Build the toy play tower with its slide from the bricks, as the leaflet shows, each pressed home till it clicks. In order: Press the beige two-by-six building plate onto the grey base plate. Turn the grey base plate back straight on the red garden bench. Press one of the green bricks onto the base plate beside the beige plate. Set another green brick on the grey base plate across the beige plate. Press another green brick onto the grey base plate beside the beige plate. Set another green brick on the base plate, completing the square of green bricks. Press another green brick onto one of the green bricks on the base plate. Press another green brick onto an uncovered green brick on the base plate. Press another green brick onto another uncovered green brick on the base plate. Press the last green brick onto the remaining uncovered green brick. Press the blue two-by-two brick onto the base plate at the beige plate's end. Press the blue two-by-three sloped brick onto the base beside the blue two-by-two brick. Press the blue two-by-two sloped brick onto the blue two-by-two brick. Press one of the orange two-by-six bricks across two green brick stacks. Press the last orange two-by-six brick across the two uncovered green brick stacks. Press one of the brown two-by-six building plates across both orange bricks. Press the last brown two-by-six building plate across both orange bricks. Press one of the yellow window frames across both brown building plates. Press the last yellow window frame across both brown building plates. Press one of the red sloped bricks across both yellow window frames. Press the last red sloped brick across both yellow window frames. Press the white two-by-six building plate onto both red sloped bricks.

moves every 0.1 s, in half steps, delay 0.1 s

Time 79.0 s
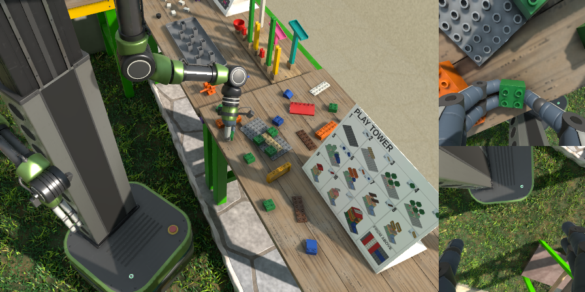C551 R376770405500600500581500441126t500425646i512574647m488574647e331672441 L506787498500600500484500401025t500521644i512479646m488479646e435693491

L500488500
L499480498
L499470498
L502458499
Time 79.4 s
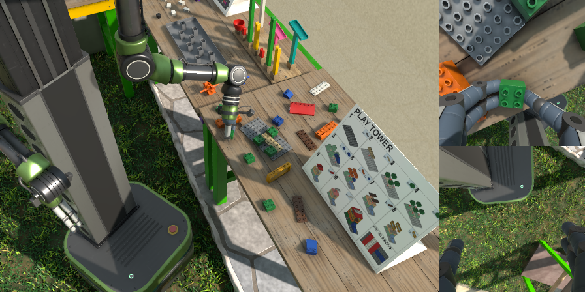C551 R376770405500600500581500441126t500425646i512574647m488574647e331672441 L506784497500600500484500401025t500521644i512479646m488479646e434693490

L508448499500496500500
L532444494500484500500
L559446489502470499500
L592460485503456501500
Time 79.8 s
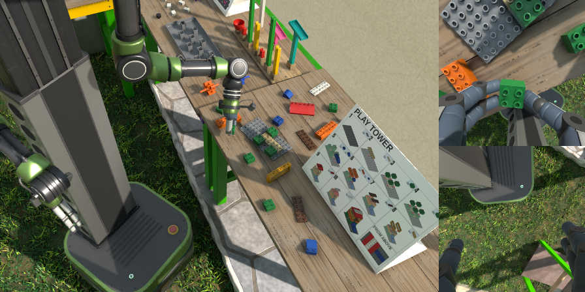C551 R376770405500600500581500441126t500425646i512574647m488574647e331672441 L507776497500600500487500401025t500521644i512479646m488479646e432693490

L614478481503448501500
L627492480501444502500
L631498478502442499500
L631500478502442499500
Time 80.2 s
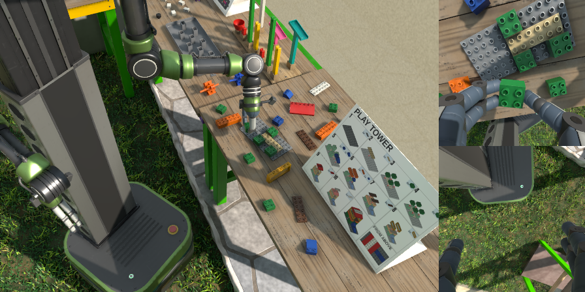C551 R376770405500600500581500441126t500425646i512574647m488574647e331672441 L529771493498600502522502402025t500521644i512479646m488479646e447693494

L626502478504444498500
L608512482504450498500
L586524485502458499500
L555532491501472497500
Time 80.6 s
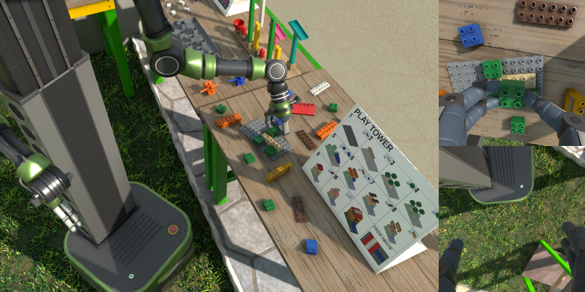C551 R376770405500600500581500441126t500425646i512574647m488574647e331672441 L551773489497600503553504415025t500521644i512479646m488479646e463691495

L529534496501484497500
L509524500
hold
hold
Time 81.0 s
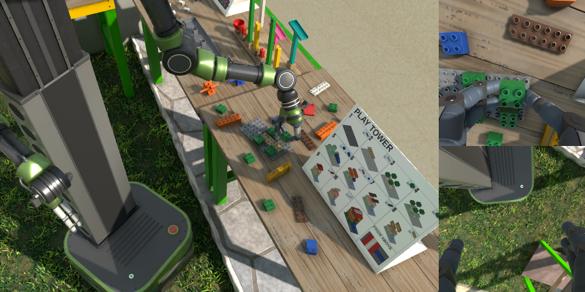C551 R376770405500600500581500441126t500425646i512574647m488574647e331672441 L557778489497600503561504421025t500521644i512479646m488479646e467690495

L497498499
hold
L499500498
L497510499
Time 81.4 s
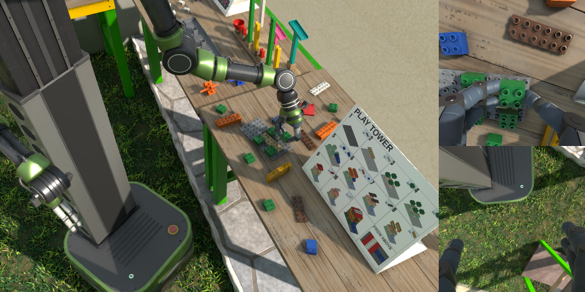C551 R376770405500600500581500441126t500425646i512574647m488574647e331672441 L557778488498600503561504421025t500521644i512479646m488479646e467690495

L496518500499500498500
L493524499498498496500
L493524499
L495520498
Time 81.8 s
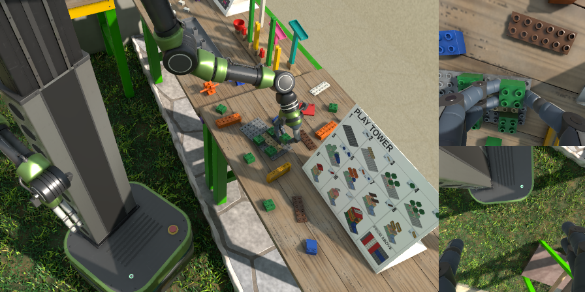C551 R376770405500600500581500441126t500425646i512574647m488574647e331672441 L556782488499600503562503421025t500521644i512479646m488479646e467690495

L497514499
L497510499
L497506499
L497506499
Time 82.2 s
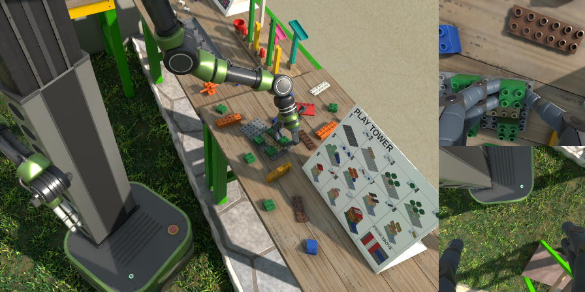C551 R376770405500600500581500441126t500425646i512574647m488574647e331672441 L556784488499600503562503422025t500521644i512479646m488479646e468690495

L497506499
L497512499
L496518500t500474488i500524490m500524490
L496522500
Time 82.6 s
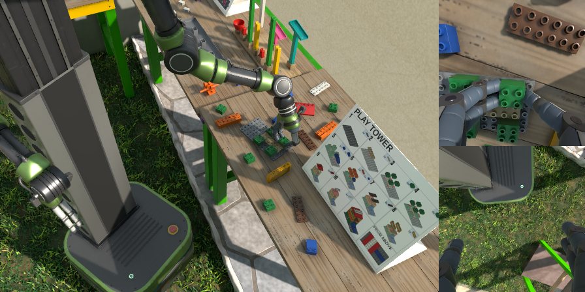C551 R376770405500600500581500441126t500425646i512574647m488574647e331672441 L556785488499600503562503422025t500521644i512479646m488479646e469690495

L493528499
L491534500498500501500t500473487i500523491m500523492
L491538500
L491538500
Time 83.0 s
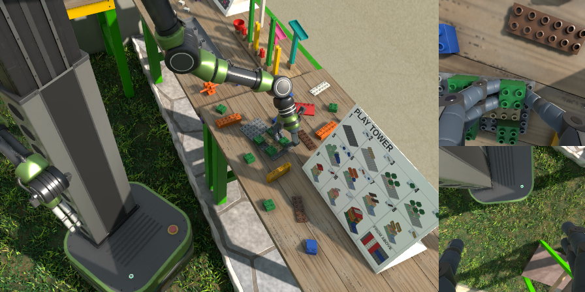C551 R375771405500600500581500441126t500425646i512574647m488574647e331672441 L556786488499600503562502422025t500521643i512479646m488479644e470689495

L489534500
L491522500
L494510501
L496508500
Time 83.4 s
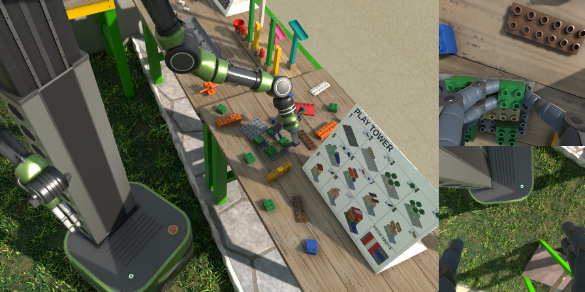C551 R375771405500600500581500441126t500425646i512574647m488574647e331673441 L556786488500600502562502422025t500520643i512478645m488478645e470690495

hold
hold
hold
L496506500t500486495i500512497m500512497
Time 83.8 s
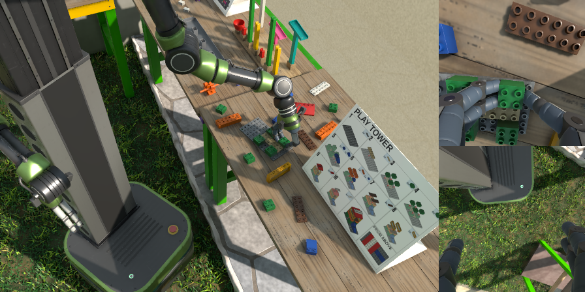C551 R376770405500600500581500441126t500425646i512574647m488574647e331672441 L556786488499600502562502421025t500520643i512478645m488478645e469690495

L496502500t500499500i500501500m500501500
L497498499t500501500i500499500m500499500
L500490500t500502500i500497500m500497500
L500478500t500502500i500497500m500497500
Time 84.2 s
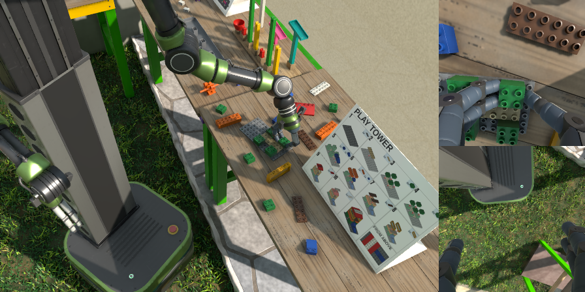C551 R376770405500600500581500441126t500425646i512574647m488574647e331672441 L556785488499600502562502422029t500523643i512477646m488477646e469690495

L500462500
L500456500
L498458501t500503500i500498500m500498500
L498472501t500504502i500497501m500497501
